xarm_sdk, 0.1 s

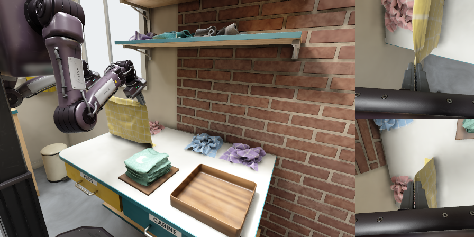R 443 -171 303, 50 0 -87, -87 0 -50, 2. L 446 197 304, 50 -1 -87, -87 0 -50, 2. Base. Camera -233 -840 530, 79 52 -32, 55 -83 1
right.set_servo_cartesian([443.0, -170.8, 303.0, -150.0, 0.2, -90.1])
right.set_gripper_position(15)
left.set_servo_cartesian([445.9, 196.9, 303.6, -150.1, -0.2, -90.4])
left.set_gripper_position(15)
base.move(0.0, 0.0, 0.0)

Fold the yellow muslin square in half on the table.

right.set_servo_cartesian([415.2, -170.7, 284.7, -152.8, 0.1, -90.1])
right.set_gripper_position(0)
left.set_servo_cartesian([417.4, 197.2, 284.9, -152.7, 0.0, -90.4])
left.set_gripper_position(0)
base.move(-0.1, 0.1, 0.0)
